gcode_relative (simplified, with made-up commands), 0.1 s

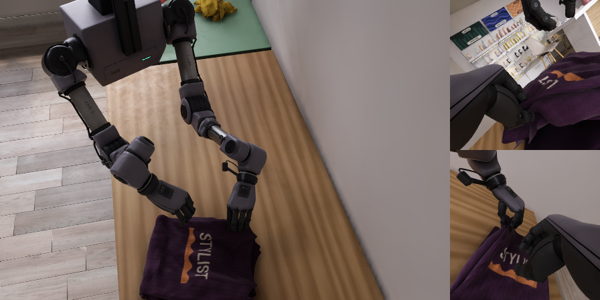R 617 -160 204, 10 8 -99, 76 64 12, 24, tips 15 27 124, 22 66 125, 5 66 125, -12 66 122, -32 67 109. L 701 -32 115, 28 -36 -89, -55 70 -46, 6, tips 14 -31 125, 21 -52 126, 5 -51 126, -11 -49 123, -28 -48 110. Base. Camera 1326 -516 1370, -53 39 -75, 60 80 0

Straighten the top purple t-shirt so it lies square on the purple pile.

T2 G91 G1 X-1.0 Y2.3 Z-3.5 A0.1 B-0.7 C0.0 S0.0
